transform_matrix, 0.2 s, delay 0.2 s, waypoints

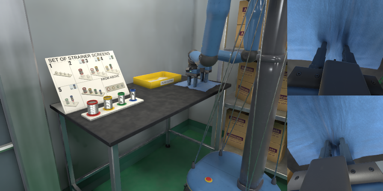R 381 -240 813, 0 0 -100, 100 -3 0, 24. L 385 -76 813, 0 -1 -100, -100 3 0, 41. Base. Camera -396 1172 1223, 68 -65 -32, -70 -72 -2
right matrix: 0.032 0.999 -0.002 0.381 1.000 -0.032 -0.001 -0.240 -0.001 -0.002 -1.000 0.813; gripper: 0.024
left matrix: -0.029 -1.000 0.000 0.385 -1.000 0.029 -0.007 -0.076 0.007 -0.001 -1.000 0.813; gripper: 0.041
base: 0.000 0.000 0.000

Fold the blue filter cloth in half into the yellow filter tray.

right matrix: 0.033 0.999 -0.008 0.379 0.999 -0.033 -0.001 -0.239 -0.001 -0.008 -1.000 0.810; gripper: 0.015
left matrix: -0.029 -1.000 -0.004 0.385 -1.000 0.029 0.001 -0.076 -0.001 0.004 -1.000 0.810; gripper: 0.028
